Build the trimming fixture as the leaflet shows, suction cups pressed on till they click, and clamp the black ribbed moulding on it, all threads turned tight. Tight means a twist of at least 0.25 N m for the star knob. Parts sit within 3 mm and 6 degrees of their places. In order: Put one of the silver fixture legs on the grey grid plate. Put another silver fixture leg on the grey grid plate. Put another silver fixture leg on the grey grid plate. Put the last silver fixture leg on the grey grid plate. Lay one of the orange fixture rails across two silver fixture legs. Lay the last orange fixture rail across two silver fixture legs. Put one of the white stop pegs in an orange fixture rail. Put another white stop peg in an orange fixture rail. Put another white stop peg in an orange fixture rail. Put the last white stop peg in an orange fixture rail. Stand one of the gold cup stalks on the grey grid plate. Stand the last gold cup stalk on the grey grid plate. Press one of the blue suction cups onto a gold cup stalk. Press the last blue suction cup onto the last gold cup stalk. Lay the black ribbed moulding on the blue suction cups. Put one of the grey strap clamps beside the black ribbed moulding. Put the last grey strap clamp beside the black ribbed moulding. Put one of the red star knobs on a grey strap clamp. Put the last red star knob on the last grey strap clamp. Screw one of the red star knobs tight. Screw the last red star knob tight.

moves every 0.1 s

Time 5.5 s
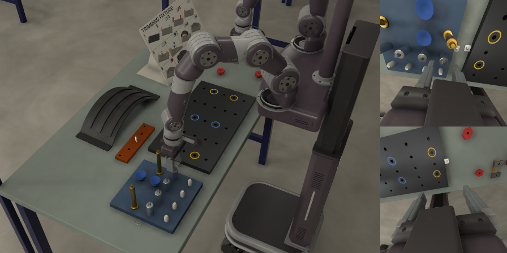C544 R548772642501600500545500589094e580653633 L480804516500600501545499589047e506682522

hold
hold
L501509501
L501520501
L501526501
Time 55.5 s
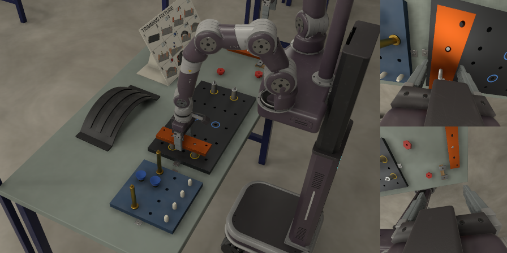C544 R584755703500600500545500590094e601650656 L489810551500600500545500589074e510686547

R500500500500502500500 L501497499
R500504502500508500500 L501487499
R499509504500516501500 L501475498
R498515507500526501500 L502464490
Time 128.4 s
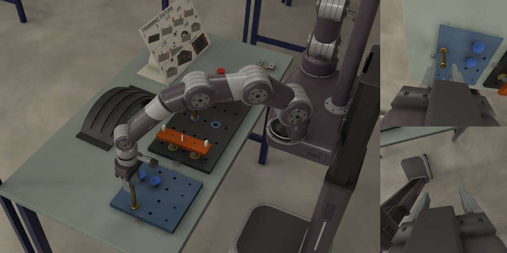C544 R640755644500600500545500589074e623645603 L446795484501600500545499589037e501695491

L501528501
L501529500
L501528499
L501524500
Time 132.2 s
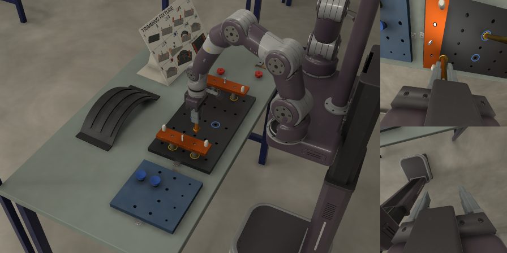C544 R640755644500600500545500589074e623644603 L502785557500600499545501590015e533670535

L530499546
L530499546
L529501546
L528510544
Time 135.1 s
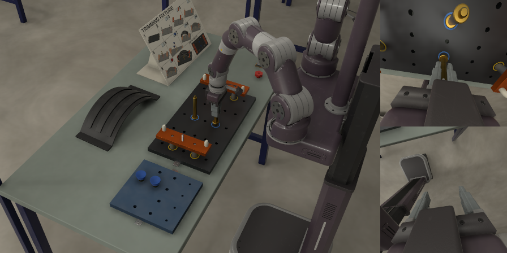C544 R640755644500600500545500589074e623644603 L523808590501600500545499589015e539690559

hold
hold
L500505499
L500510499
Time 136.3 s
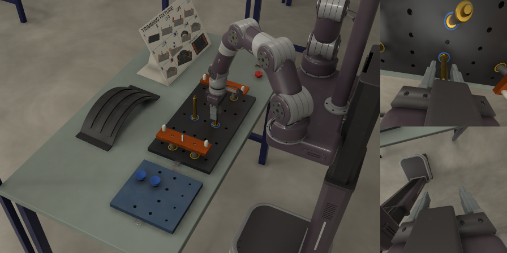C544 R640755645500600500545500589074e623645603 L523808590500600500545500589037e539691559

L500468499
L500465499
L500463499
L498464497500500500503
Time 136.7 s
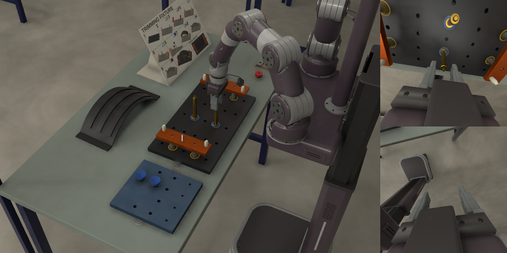C544 R640755644500600500545500589074e623645603 L523794589500600501545499589037e542681555

L489472487
L477484475
L468496466
L463504461499500500503
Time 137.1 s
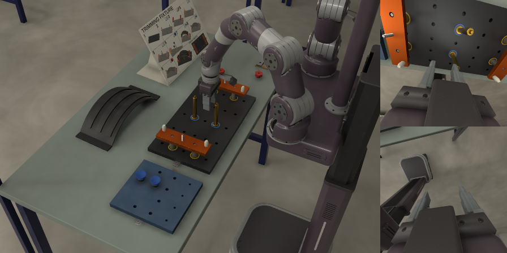C544 R640755644500600500545500589074e623645603 L513788579501600501545499589043e538674547

L461507460
L462508460
L462508460
L462508459500500500504
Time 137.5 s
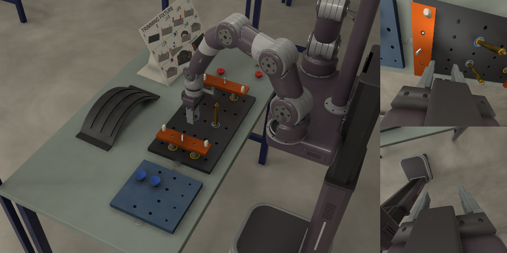C544 R640755644500600500545500589074e623645603 L497792564501600501545499589048e528676539

L461508459
L461508459
L461508459499500501500
L462508459499500501504
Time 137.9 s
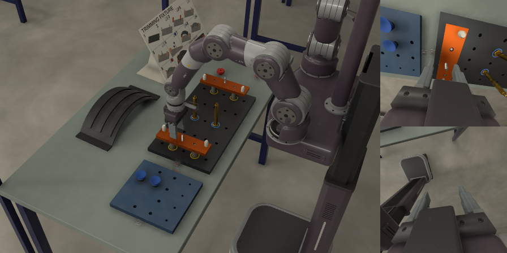C544 R640755644500600500545500589074e623645603 L481795547502600501545498589052e518680529

L462508459
L462508459
L462508459
L461508460499500501503
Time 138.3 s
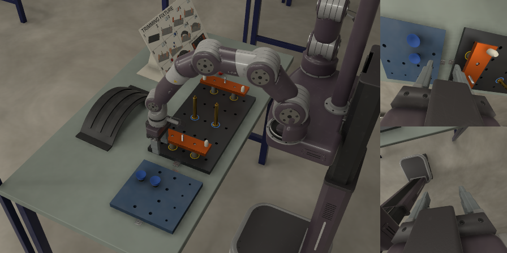C544 R640755644500600500545500589074e623645603 L465798531501600501545498589054e509687520

L461509460
L463511461
L470518467
L477524475
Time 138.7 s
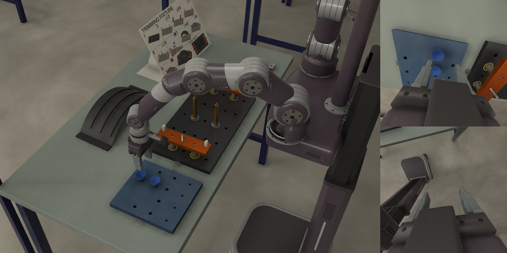C544 R640755644500600500545500589074e623645603 L451805517502600501545498589054e501697511

L487525485
L495521493
L499513499
hold
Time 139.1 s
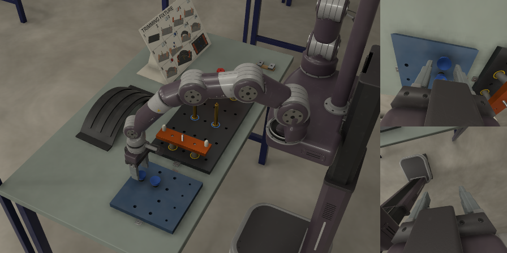C544 R640755644500600500545500589074e623645603 L449812515501600501545499589054e498707508

hold
hold
hold
hold
L501499499
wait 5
L501499501
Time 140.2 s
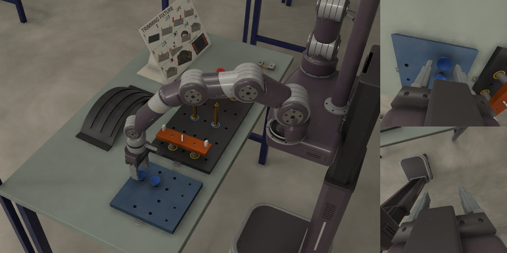C544 R640755644500600500545500589074e623645603 L449812515501600500545499589054e498706509

hold
hold
hold
L501510500
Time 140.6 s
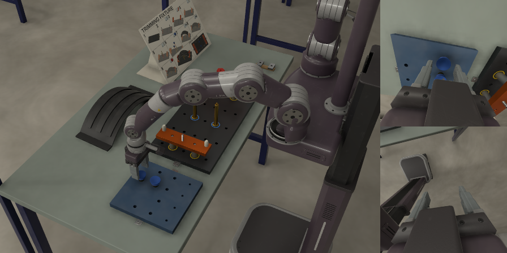C544 R640755644500600500545500589074e623645603 L449812515500600500545499589054e499706509

L502520501
L502524501
L501520500
L501512499
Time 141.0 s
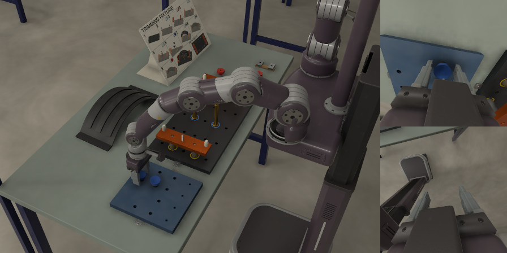C544 R640755644500600500545500589074e623645603 L449821515501600500545499589054e497714509

hold
hold
hold
hold
L500499500500500500497
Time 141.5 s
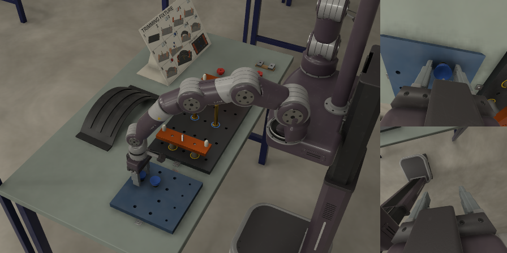C544 R640755644500600500545500589074e623645603 L449822515501600500545499589054e497715509

hold
L501499500500500500497
hold
L501499500500500500497
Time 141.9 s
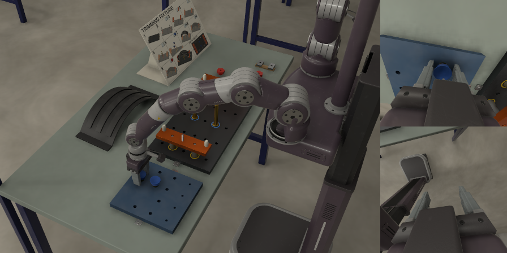C544 R640755644500600500545500589074e623645603 L449822515501600500545499589049e497715509

hold
L501499499500500500497
hold
L501499499500500500497
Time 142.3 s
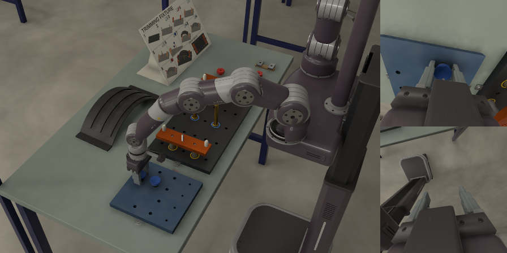C544 R640755644500600500545500589074e623645603 L449822515501600500545499589043e497715509

hold
L501499500500500500497
hold
L500499500500500500497
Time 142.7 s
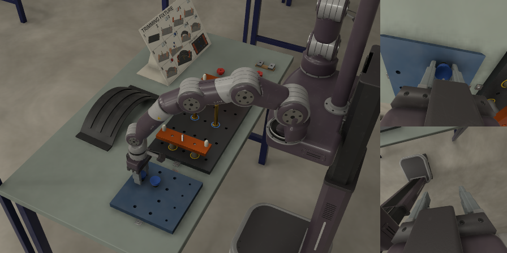C544 R640755644500600500545500589074e623645603 L449822515501600500545499589038e497715509

L500499500500500500497
L501499500500500501497
L501500500500500501497
L501499499500500500497
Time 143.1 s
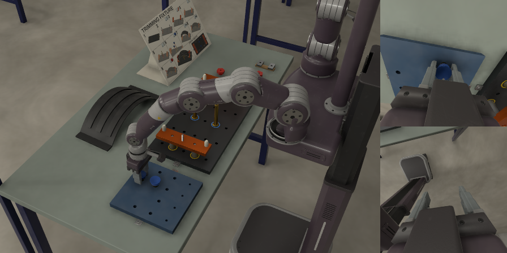C544 R640755644500600500545500589074e623645603 L449822515500600500545500589035e497715509

L501499499500500500497
L500500499500500500497
L501500500500500500497
L501493500500500500497
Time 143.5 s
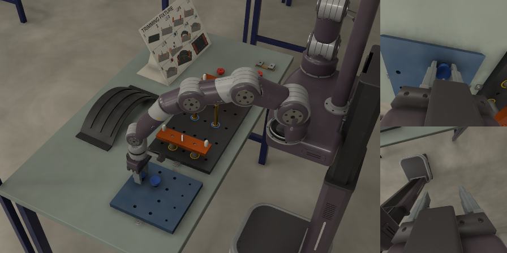C544 R640755644500600500545500589074e623645603 L449822515500600500545500589034e497715509

L501481500500500500497
L503468505501500500497
L510460515501500500497
L517462527500500500497
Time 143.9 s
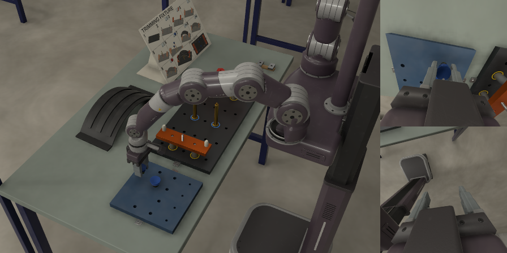C544 R639755644500600500545500589074e623645603 L451811518500600501545499589032e499704510

L524472539500500499497
L528481547500500499497
L530485549500500499497
L530487549500500499497
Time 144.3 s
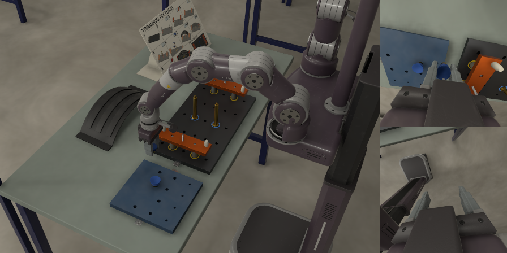C544 R640755644500600500545500589074e623645603 L460802533500600500545500589032e506693521

L530487548500500499497
L531486548
L531486549501500500497
L530486549
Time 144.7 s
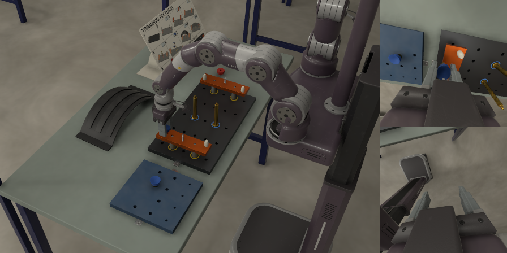C544 R640755644500600500545500589074e623645603 L473796555500600500545500589031e514687533

L529486549501500499497
L529486549
L529486549
L530487549501500500497
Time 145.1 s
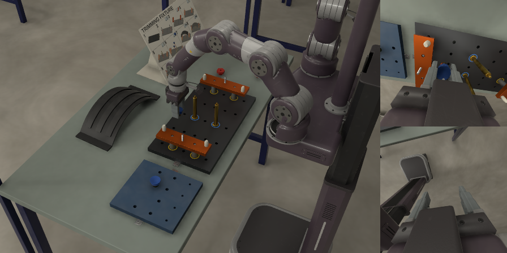C544 R640755644500600500545500589074e623645603 L485791576500600500545500589031e522684544

L530486548
L529486546
L527488543
L521493535
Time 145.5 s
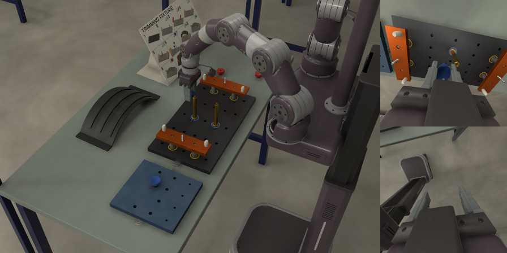C544 R640755644500600500545500589074e623645603 L497786595500600500545500589031e530684553

L514502523
L508506511
L503504503
hold
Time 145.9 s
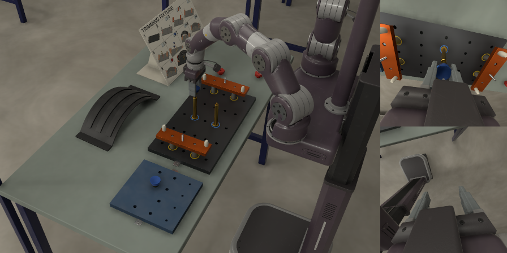C544 R640755644500600500545500589074e623644603 L501787601501600500545499589033e532686557

L501499499500500500506
L501499499500500500506
L501499499500500500506
L500499499500500500506
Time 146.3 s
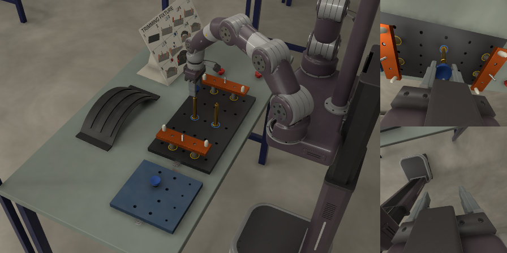C544 R640755645500600500545500589074e623645603 L501787601501600500545499589036e532686557

L500499499500500500506
L500499499500500500506
hold
L500499499500500500506
L500501498
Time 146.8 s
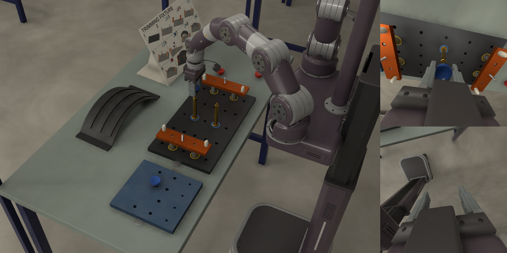C544 R640755644500600500545500589074e623645603 L501787602501600500545500589038e532687557

L500506498500500500506
L501508498
L501507499
L501505499
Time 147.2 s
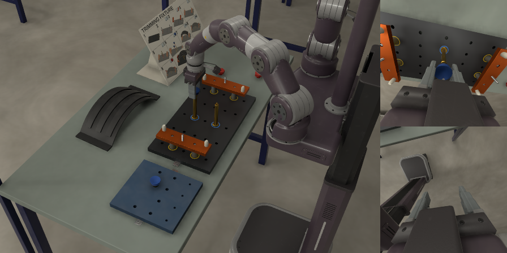C544 R640755644500600500545500589074e623644603 L501791601501600500545500589038e531688558

L500504499501500500506
L500502499
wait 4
L500499498
hold
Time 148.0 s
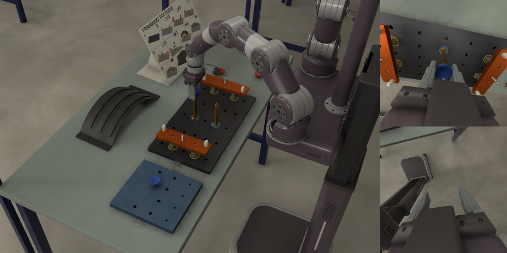C544 R640755644500600500545500589074e623645603 L501792601501600500545499589039e531689558

hold
hold
L500502498500500500490
L500505498
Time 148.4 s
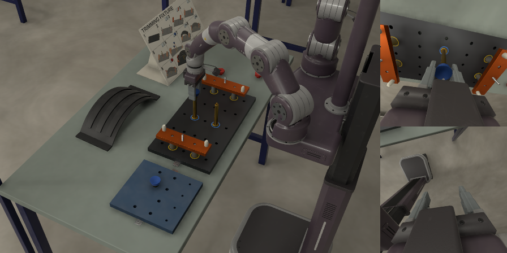C544 R640755644500600500545500589074e623644603 L501792601501600500545499589038e531689558

L500506499
L501507498
L501510498
L500512498
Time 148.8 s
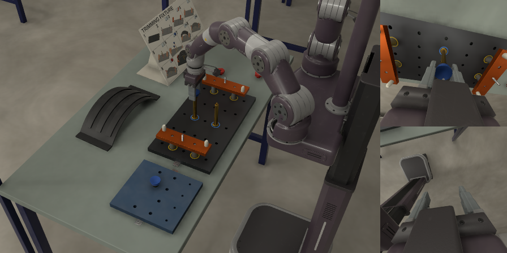C544 R640755644500600500545500589074e623644603 L501793601500600501545499589038e531690558

L500512498
hold
hold
L500507498
L500501497
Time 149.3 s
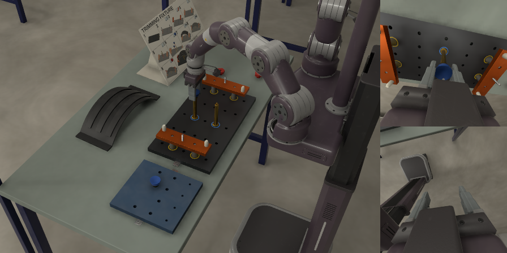C544 R640756644500600500545500589074e623645604 L501793601500600501545499589038e531690558

L500496498
L500492498
hold
L501495498
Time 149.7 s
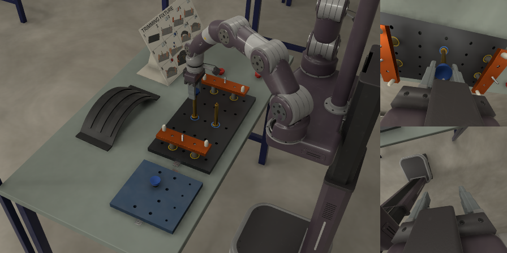C544 R640755644500600500545500589074e622645603 L501791601501600501545499589038e531689557

hold
L501498498499500500500
hold
L500499498
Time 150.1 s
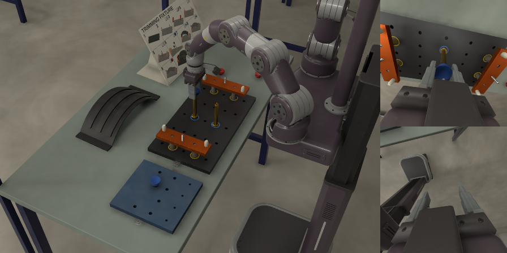C544 R640755645500600500545500589074e623644603 L501791601501600500545499589038e531688557

hold
hold
L500502498
L500505499
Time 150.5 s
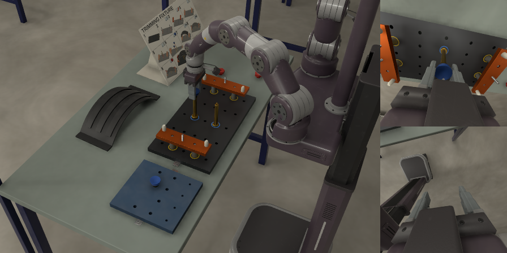C544 R640755644500600500545500589074e623644603 L501791601501600500545499589038e531689558

L500504499
L501501498500500500514
L501499498
hold
hold
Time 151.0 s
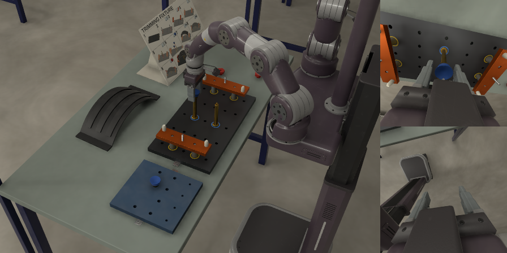C544 R640755644500600500545500589074e623644603 L501792601501600500545499589052e531690558

L500498499
L500488499
L500477498
L498471493
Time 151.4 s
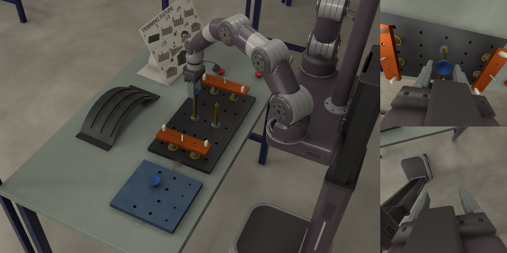C544 R640755645500600500545500589074e623644603 L501788601501600500545499589052e531687557

L495473484
L489488470
L484504458
L481513451
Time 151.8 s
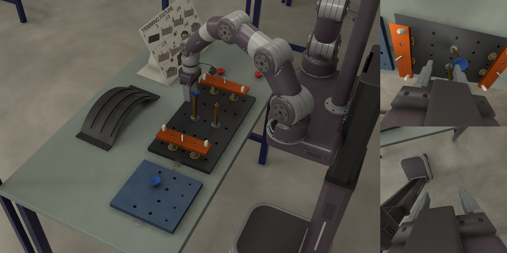C544 R640755644500600500545500589074e623645603 L495784588501600501545499589052e530680550

L481515450
L481515450
L481514450
L481515450
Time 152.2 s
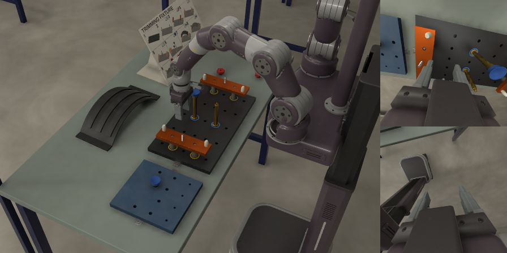C544 R640755644500600500545500589074e623645603 L487790568502600501545498589052e523680540

L481515450499500501503
L481515450
L480514450
L481515450
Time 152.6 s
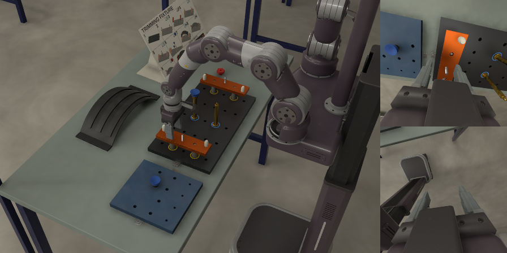C544 R640755644500600500545500589074e623645603 L479796548501600501545499589055e516682530

L481515450
L481515451
L480514451
L480515450
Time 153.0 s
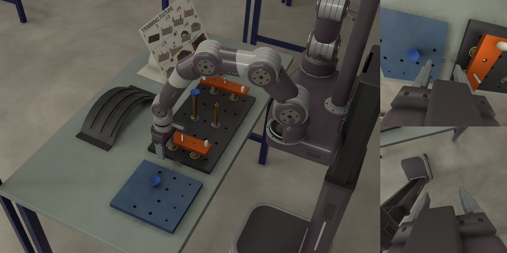C544 R640755644500600500545500589074e623645603 L471802528501600501545499589055e509687519

L480515451
L483514455
L485512461
L489513473
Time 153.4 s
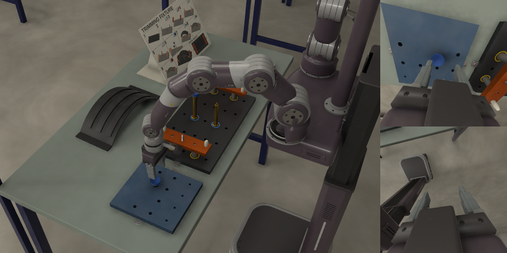C544 R640755644500600500545500589074e623645603 L464808510501600501545499589055e504694507

L494514485
L498509494
L499503498
hold
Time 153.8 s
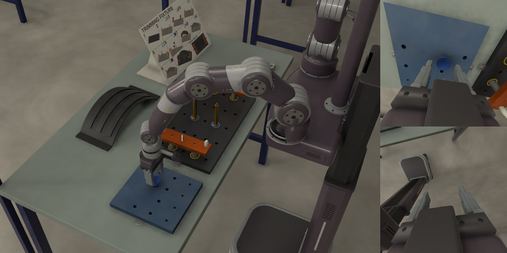C544 R640755644500600500545500589074e623645603 L463812508501600500545500589055e503697505

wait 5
L501499500
hold
hold
L502510500501500500500
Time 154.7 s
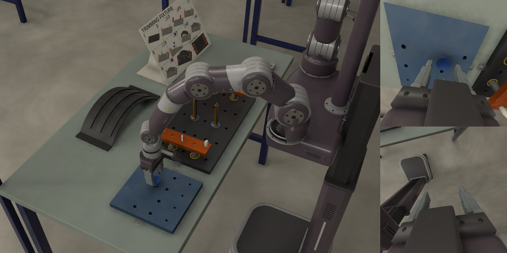C544 R640755644500600500545500589074e623645603 L463812508501600500545500589055e503697505

L502521501
L502525500
L501520500
L501512500
